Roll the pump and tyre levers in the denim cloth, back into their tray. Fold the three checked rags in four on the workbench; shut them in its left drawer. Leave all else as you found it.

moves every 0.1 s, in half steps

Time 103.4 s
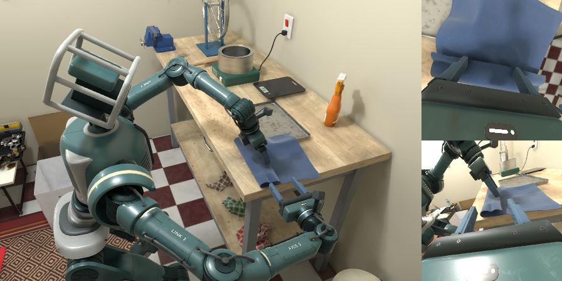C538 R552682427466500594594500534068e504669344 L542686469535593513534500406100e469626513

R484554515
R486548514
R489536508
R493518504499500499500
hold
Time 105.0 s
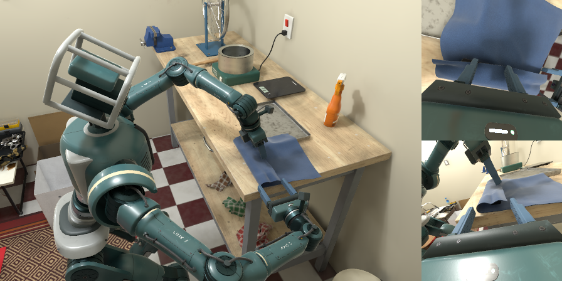C538 R546691436465499594594500535078e504674345 L542685471531595511534500406059e469627515

R492500521e504492504 L497500506499500501500
R492500521e504492504 L497500506500500503500
R492500521 L497500506500500503500
R492500521 L497500506498500504500
R492500521 L497500506
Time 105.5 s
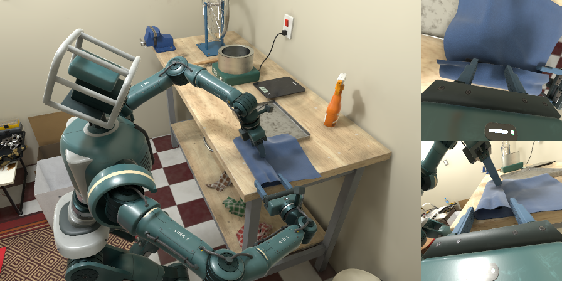C538 R544692441465499594594500535078e505674347 L541685472529595511534500406059e469627516

R492500521 L500500506
R492500521 L498500504499500501500
R492500521 L497500506
R492500521 L497500506500500503500
R492500521 L497500506500500503500
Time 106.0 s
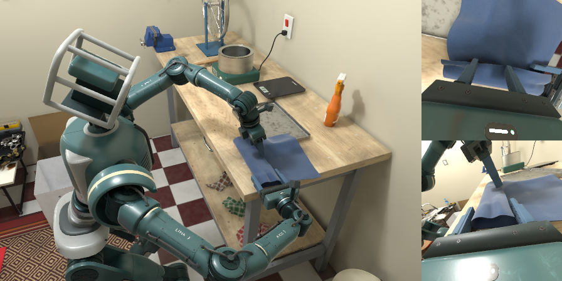C538 R542691448465499594594500535078e506674348 L540685474526596510534500406059e469628517

R493500518 L498500504498500504500
R493500518 L500500506
R494500517 L498500504
R495500513 L498500504
R497500508 L500500503499500501500
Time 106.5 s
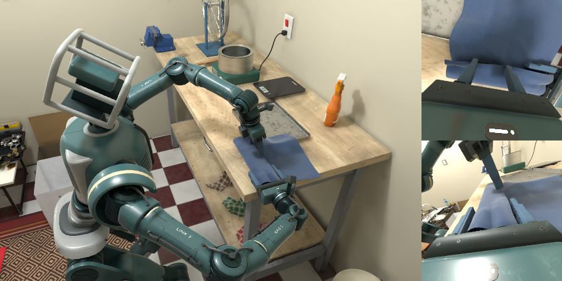C538 R540691453465499594594500535078e507675350 L540685475525596509534500406059e469628518

hold
hold
hold
R500500500500500500495
hold
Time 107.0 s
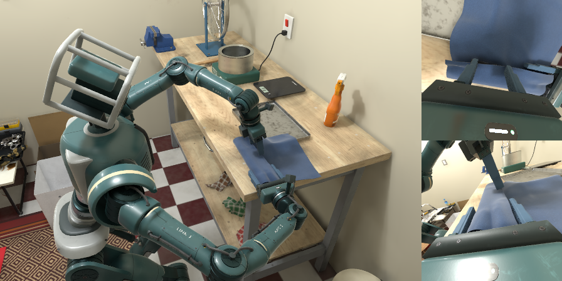C538 R540691453465499594594500535073e507675350 L540685475524597508534500406059e469628518

R500500500500500500495
R500500500500500500495
R501500499500500500495
R501500499500500500495
R500500500500500500495
